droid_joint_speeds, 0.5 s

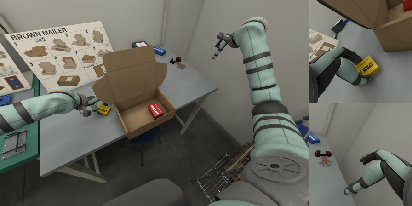R joints 40 65 14 88 65 -97 73, 590 -567 1037, 36 0 -93, 69 -68 26, 79, tips 13 -6 104, 18 85 105, 3 85 105. L joints 79 50 -76 94 78 -45 45, 572 57 816, -5 -14 -99, -78 62 -5, 38, tips 13 -13 104, 18 -64 105, 3 -64 105. Torso joints 183. Base. Head -22 40. Camera 177 -33 1295, 56 -29 -77, -37 -93 8

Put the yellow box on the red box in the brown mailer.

[0.00, 0.00, 0.00, 0.00, 0.00, 0.00, 0.00, 0.02, 0.000, 0.000, 0.000, 0.000, 0.000, 0.000, 0.000, 0.000, 0.000, 0.03, 0.03, 0.01, 0.03, 0.04, -0.03, 0.01, 0.71, 0.000, 0.000, 0.000, 0.000, 0.000, 0.000, 0.000, 0.000, 0.000, 0.000, 0.000, 0.000, 0.000, 0.00, 0.00]
